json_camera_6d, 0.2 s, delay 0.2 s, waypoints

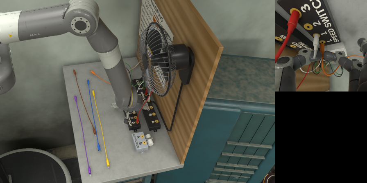R -21 61 1522, 9 14 99, -97 -22 12, 3, tips 0 -11 159, 30 95 176, 0 15 160, -30 94 176. Base. Camera 1211, 7 -68 -73
{"arm": {"position": [-0.021, 0.061, 1.522], "rotation": [-0.238, 0.964, -0.118, -0.967, -0.225, 0.120], "gripper": 0.003, "thumb": [0.000, -0.011, 0.159], "index": [0.030, 0.095, 0.176], "middle": [0.000, 0.015, 0.160], "ring": [-0.030, 0.094, 0.176]}, "base": [0.000, 0.000, 0.000]}

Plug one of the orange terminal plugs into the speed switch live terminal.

{"arm": {"position": [-0.022, 0.069, 1.531], "rotation": [-0.242, 0.956, -0.168, -0.967, -0.223, 0.120], "gripper": 0.000, "thumb": [0.000, 0.005, 0.148], "index": [0.030, 0.093, 0.177], "middle": [0.000, -0.008, 0.146], "ring": [-0.030, 0.093, 0.176]}, "base": [0.000, 0.000, 0.000]}
